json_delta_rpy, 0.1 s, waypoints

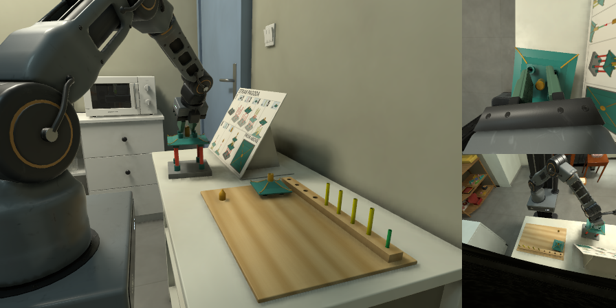R 349 554 157, -11 59 -80, 98 20 1, 27. Base. Camera 211 -394 320, 29 92 -27, 96 -30 0

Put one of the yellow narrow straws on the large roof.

{"arm": {"position": {"x": 0.8, "y": -1.0, "z": 11.8}, "rotation": {"roll": -0.1, "pitch": 0.0, "yaw": 0.5}}, "base": {"forward": 0.4, "left": 0.0, "turn_left": 0.0}}
